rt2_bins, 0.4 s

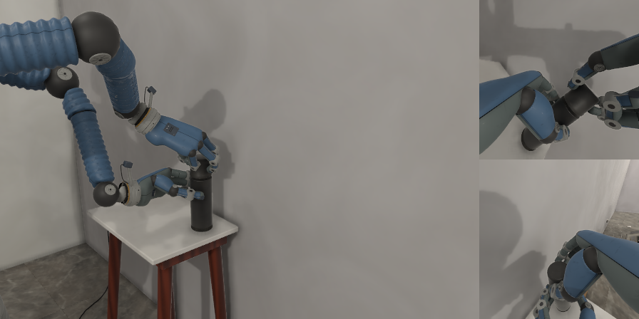R 839 -15 930, 47 33 -82, 58 -81 0, 64, tips 26 30 198, 42 119 199, 10 121 199, -19 69 91. L 839 -6 826, 85 -49 -22, -50 -87 -1, 67, tips 26 -25 198, 37 -117 199, 7 -119 200, -22 -116 193. Camera 286 -1390 1441, 43 84 -32, 89 -45 1

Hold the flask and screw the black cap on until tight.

0 127 128 128 128 128 110 173 128 128 128 128 128 128 128 128 128 128 128 128 128 128 128 129 128 139 169 128 128 128 128 128 128 128 128 128 128 128 128
